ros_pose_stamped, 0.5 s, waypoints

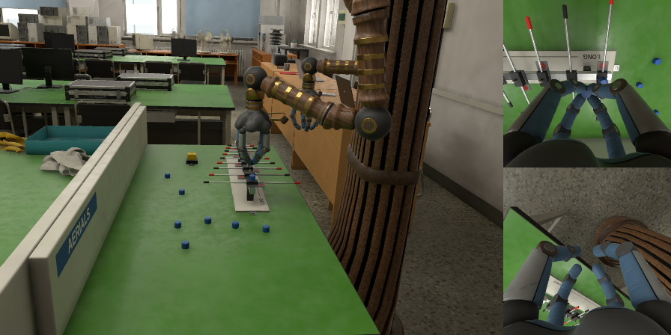R 123 -481 163, 0 0 -100, -13 99 0, 39, tips 0 -29 179, 29 0 179, 0 29 179, -29 0 179. L 361 88 164, 0 1 -100, -80 60 0, 12, tips 0 15 177, 17 0 177, 1 -17 177, -15 -1 177. Base. Camera 339 1572 624, 1 -95 -31, -100 -3 4
right_pose: {position: {x: 0.1227, y: -0.4810, z: 0.1634}, orientation: {x: 0.065, y: -0.998, z: 0.002, w: 0.001}}
right_gripper: {position: 0.0386}
right_thumb: {thumb_x: 0.0000, thumb_y: -0.0295, thumb_z: 0.1789}
right_index: {index_x: 0.0291, index_y: 0.0000, index_z: 0.1786}
right_middle: {middle_x: 0.0001, middle_y: 0.0288, middle_z: 0.1789}
right_ring: {ring_x: -0.0293, ring_y: 0.0000, ring_z: 0.1790}
left_pose: {position: {x: 0.3614, y: 0.0875, z: 0.1638}, orientation: {x: -0.445, y: 0.896, z: 0.003, w: 0.003}}
left_gripper: {position: 0.0123}
left_thumb: {thumb_x: 0.0000, thumb_y: 0.0150, thumb_z: 0.1765}
left_index: {index_x: 0.0170, index_y: 0.0002, index_z: 0.1774}
left_middle: {middle_x: 0.0008, middle_y: -0.0169, middle_z: 0.1768}
left_ring: {ring_x: -0.0149, ring_y: -0.0007, ring_z: 0.1767}
base: {forward: 0.0000, left: 0.0000, turn_left: 0.000}

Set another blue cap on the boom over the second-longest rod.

right_pose: {position: {x: 0.1228, y: -0.4811, z: 0.1633}, orientation: {x: 0.065, y: -0.998, z: 0.001, w: 0.001}}
right_gripper: {position: 0.0389}
right_thumb: {thumb_x: 0.0000, thumb_y: -0.0298, thumb_z: 0.1788}
right_index: {index_x: 0.0295, index_y: 0.0000, index_z: 0.1787}
right_middle: {middle_x: 0.0001, middle_y: 0.0291, middle_z: 0.1790}
right_ring: {ring_x: -0.0293, ring_y: 0.0000, ring_z: 0.1792}
left_pose: {position: {x: 0.3656, y: 0.0473, z: 0.1427}, orientation: {x: -0.444, y: 0.896, z: -0.001, w: 0.000}}
left_gripper: {position: 0.0000}
left_thumb: {thumb_x: 0.0000, thumb_y: -0.0203, thumb_z: 0.1471}
left_index: {index_x: -0.0340, index_y: -0.0013, index_z: 0.1279}
left_middle: {middle_x: 0.0002, middle_y: 0.0320, middle_z: 0.1303}
left_ring: {ring_x: 0.0341, ring_y: 0.0008, ring_z: 0.1302}
base: {forward: 0.0001, left: 0.0000, turn_left: 0.000}
